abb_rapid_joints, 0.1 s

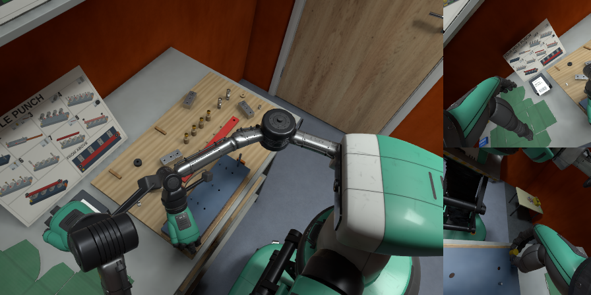R joints 99 -4 -93 64 129 -82 -86, 399 165 907, -1 3 -100, -86 50 3, 9, tips 15 34 124, 24 57 125, 6 58 125, -10 42 57, -22 41 52. L joints 105 60 -41 96 76 -110 26, 491 339 1221, 0 0 -100, -100 0 0, 96, tips 15 12 123, 21 -106 124, 4 -106 125, -13 -107 122, -28 -104 102. Torso joints 205. Base. Camera 228 393 1813, 25 -50 -83, -83 -55 8
T_ROB_R: MoveAbsJ [99.1,-3.6,-92.6,64.4,128.8,-81.9,-85.7], vmax, fine, tool0;
T_ROB_R: g_MoveTo 8.8;
T_ROB_R: Set_thumb [15.3,33.7,123.8];
T_ROB_R: Set_index [24.1,57.1,125.3];
T_ROB_R: Set_middle [6.5,57.9,124.8];
T_ROB_R: Set_ring [-10.4,42.3,57.2];
T_ROB_R: Set_little [-21.9,41.3,52.0];
T_ROB_L: MoveAbsJ [104.6,60.2,-41.4,95.6,75.7,-110.4,26.2], vmax, fine, tool0;
T_ROB_L: g_MoveTo 96.0;
T_ROB_L: Set_thumb [15.1,12.0,123.1];
T_ROB_L: Set_index [21.1,-105.7,124.2];
T_ROB_L: Set_middle [4.0,-106.2,125.3];
T_ROB_L: Set_ring [-12.5,-106.9,121.5];
T_ROB_L: Set_little [-28.1,-104.4,102.2];
Set_torso [204.8];
Set_base [0.0,0.0,0.0];

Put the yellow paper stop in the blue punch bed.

T_ROB_R: MoveAbsJ [98.6,-3.5,-92.8,64.6,128.4,-81.6,-86.0], vmax, fine, tool0;
T_ROB_R: g_MoveTo 0.0;
T_ROB_R: Set_thumb [16.9,40.6,121.9];
T_ROB_R: Set_index [23.0,52.3,123.7];
T_ROB_R: Set_middle [6.3,55.2,123.7];
T_ROB_R: Set_ring [-10.6,42.5,57.1];
T_ROB_R: Set_little [-21.4,41.6,52.5];
Set_base [0.1,0.1,0.0];
